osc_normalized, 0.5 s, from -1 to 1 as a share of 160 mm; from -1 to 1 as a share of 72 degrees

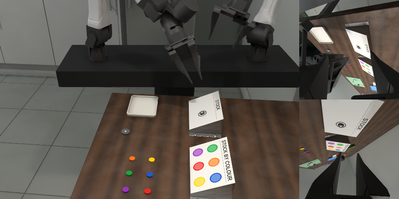R 322 35 119, 75 34 -57, -8 90 43, 27. L 212 125 191, 34 -39 -85, 29 91 -30, 75. Camera 1092 -85 539, -84 -2 -54, -2 100 -1

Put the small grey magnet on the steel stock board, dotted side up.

[-0.013, -0.005, 0.006, -0.002, 0.001, -0.001, 0.27, 0.000, 0.000, 0.000, 0.000, 0.000, 0.000, -1.00]
